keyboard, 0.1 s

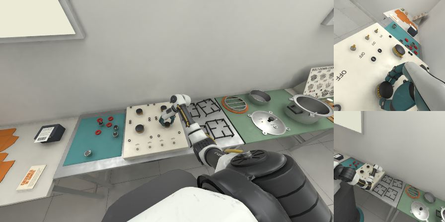R 1 669 464, 0 100 0, -98 0 -18, 40, tips 16 18 124, 24 73 126, 7 73 125, -10 43 56, -22 42 51. Base. Head -26 49. Camera 760, 0 75 66, 100 0 0

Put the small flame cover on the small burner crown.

> a1 r1 z20 thumb 0 -6 0 index 0 6 0 middle 0 6 0 ring 0 0 1
